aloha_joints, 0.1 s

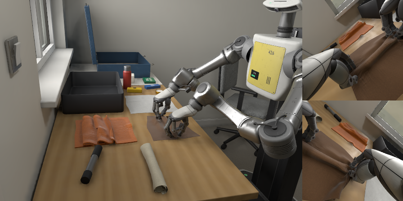R joints 39 37 -54 121 19 -92 69, 594 -109 17, 1 0 -100, 100 3 1, 0, tips 19 52 131, 28 63 136, 6 55 133, -11 47 60. L joints 47 40 -67 123 20 -90 82, 580 84 14, 3 0 -100, -100 4 -3, 25, tips 16 -34 132, 25 -75 134, 6 -76 134, -11 -43 70. Torso joints 642. Base. Camera 953 1004 551, -24 -90 -36, -97 24 5
[0.823, 0.700, -1.174, 2.143, 0.344, -1.564, 1.429, 0.24, 0.016, -0.034, 0.132, 0.025, -0.075, 0.134, 0.006, -0.076, 0.134, -0.011, -0.043, 0.070, 0.682, 0.638, -0.950, 2.106, 0.334, -1.598, 1.210, 0.00, 0.019, 0.052, 0.131, 0.028, 0.063, 0.136, 0.006, 0.055, 0.133, -0.011, 0.047, 0.060, 0.642, 0.000, 0.000, 0.000]

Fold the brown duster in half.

[0.823, 0.698, -1.175, 2.136, 0.345, -1.559, 1.426, 0.38, 0.014, -0.023, 0.134, 0.025, -0.079, 0.135, 0.007, -0.078, 0.135, -0.011, -0.043, 0.072, 0.681, 0.635, -0.956, 2.097, 0.335, -1.595, 1.208, 0.00, 0.022, 0.081, 0.113, 0.021, 0.039, 0.126, 0.006, 0.040, 0.124, -0.011, 0.047, 0.060, 0.641, 0.000, 0.000, 0.000]
